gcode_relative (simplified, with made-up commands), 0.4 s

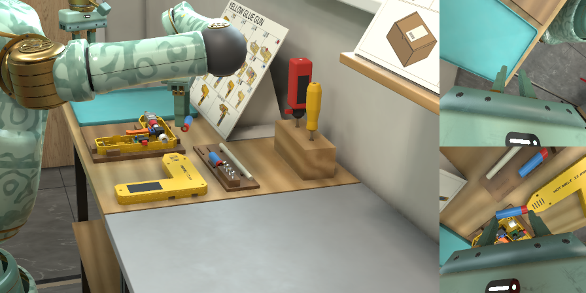R 494 -112 94, 0 0 -100, -68 -74 0, 63. L 443 259 158, 0 1 -100, -100 1 0, 25. Base. Camera -347 -1388 616, 56 75 -36, 81 -59 2

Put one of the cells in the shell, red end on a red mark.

T1 G91 G1 X-55.4 Y40.9 Z1.6 A-0.1 B0.1 C-28.9 S61.0
